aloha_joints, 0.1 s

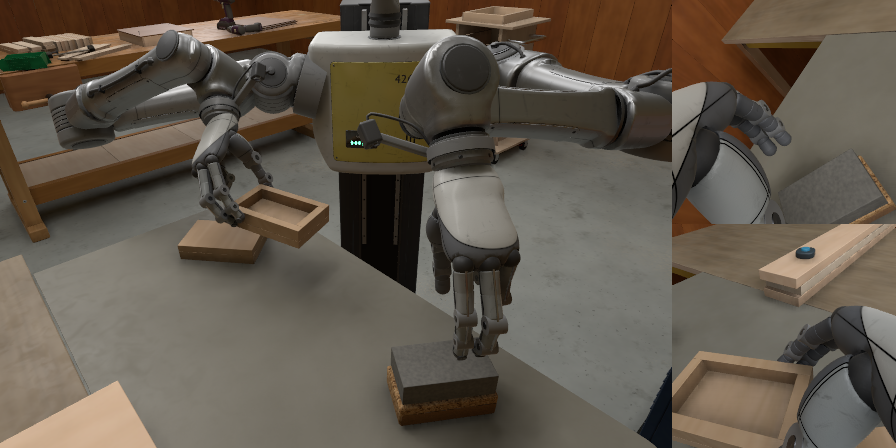R joints 40 77 -8 143 -112 84 -75, 463 -201 113, 25 56 -79, 91 -42 -1, 79, tips 11 3 134, 26 99 136, 8 99 135, -11 46 60. L joints 87 42 -65 102 58 -96 87, 714 71 124, 1 0 -100, -97 -23 -1, 77, tips 11 -4 134, 26 -98 136, 7 -98 135, -11 -43 71. Torso joints 620. Camera 1089 -10 455, -85 -9 -52, -8 100 -3
[1.514, 0.730, -1.130, 1.788, 1.010, -1.684, 1.521, 0.75, 0.011, -0.004, 0.134, 0.026, -0.098, 0.136, 0.007, -0.098, 0.135, -0.011, -0.043, 0.071, 0.694, 1.342, -0.144, 2.492, -1.947, 1.458, -1.300, 0.76, 0.011, 0.003, 0.134, 0.026, 0.099, 0.136, 0.008, 0.099, 0.135, -0.011, 0.046, 0.060, 0.620]

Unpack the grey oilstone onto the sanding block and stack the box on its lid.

[1.538, 0.763, -1.101, 1.811, 1.054, -1.714, 1.507, 0.74, 0.011, -0.004, 0.134, 0.026, -0.098, 0.135, 0.007, -0.098, 0.135, -0.011, -0.043, 0.071, 0.326, 1.467, 0.131, 2.420, -1.809, 1.199, -1.579, 0.62, 0.010, 0.034, 0.131, 0.024, 0.085, 0.136, 0.007, 0.084, 0.134, -0.011, 0.045, 0.061, 0.620]
